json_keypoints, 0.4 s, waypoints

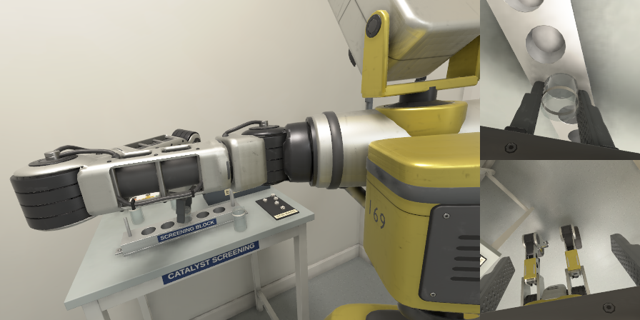R 383 -126 279, 0 0 -100, 0 -100 0, 110. L 184 475 53, 0 21 -98, -100 -3 0, 36. Base. Camera -318 195 346, 94 19 -27, 17 -98 -11
{"right": {"points": [383.3, -126.1, 399.3, 383.4, -61.0, 279.4, 383.3, -191.0, 279.3]}, "left": {"points": [184.2, 449.6, 170.5, 155.7, 474.0, 53.0, 211.9, 475.8, 53.3]}, "base": [0.0, 0.0, 0.000]}

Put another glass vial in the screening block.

{"right": {"points": [383.5, -125.9, 399.4, 383.5, -60.9, 279.4, 383.4, -190.9, 279.4]}, "left": {"points": [185.2, 450.2, 176.3, 148.3, 474.2, 58.9, 221.0, 476.6, 59.0]}}
